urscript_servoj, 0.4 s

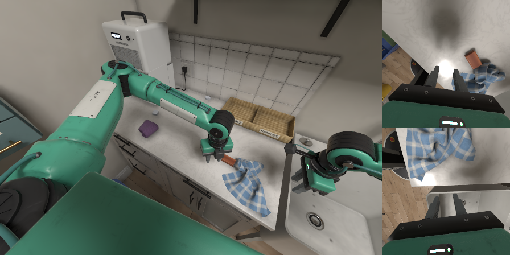R joints 102 60 -109 132 -91 80 -16, 428 -247 110, 0 0 -100, 100 -4 0, 35. L joints 95 27 -103 122 87 -78 127, 429 50 86, 1 -1 -100, 52 -85 1, 36. Torso joints 699. Base. Head 22 46. Camera 130 29 576, 64 26 -72, 37 -93 0
servoj([1.7871, 1.0388, -1.8975, 2.2965, -1.5876, 1.3905, -0.2878]) # right
rq_move(174) # right
servoj([1.6543, 0.4736, -1.8002, 2.1377, 1.5130, -1.3639, 2.2084]) # left
rq_move(171) # left
set_torso([0.699])
set_base([0.000, 0.000, 0.0000])
set_head([0.3841, 0.8035])

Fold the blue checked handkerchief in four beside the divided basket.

servoj([1.7819, 1.0648, -1.8998, 2.2965, -1.5987, 1.3889, -0.1965]) # right
servoj([1.6064, 0.2784, -1.7936, 2.0545, 1.4779, -1.3555, 2.4024]) # left
set_torso([0.700])
set_base([0.000, 0.000, -0.0002])
set_head([0.3817, 0.8031])
